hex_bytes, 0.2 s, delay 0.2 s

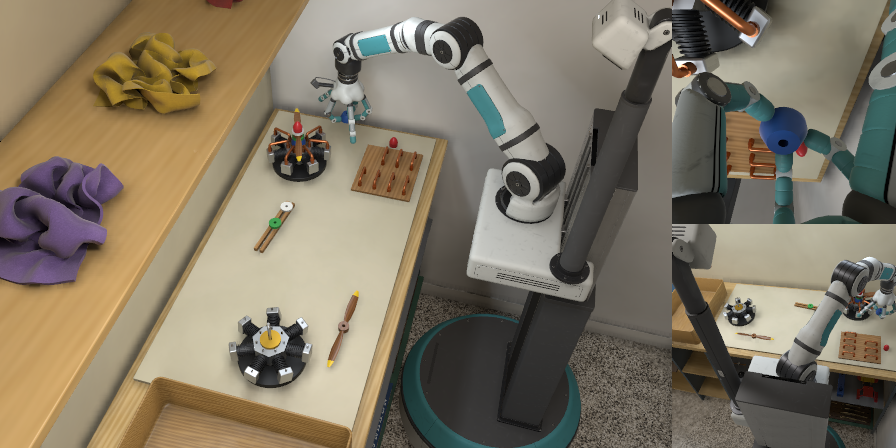R 32 1356 1669, 0 100 1, 90 0 44, 39, tips 0 -27 133, 109 -36 132, 16 22 133, -16 23 133, -110 -36 131. Base. Camera 1487, 0 74 67, 100 0 0

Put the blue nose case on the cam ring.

6B26DD6B980A7F67DBD84800800800800800800800800800800800800800800800800800800
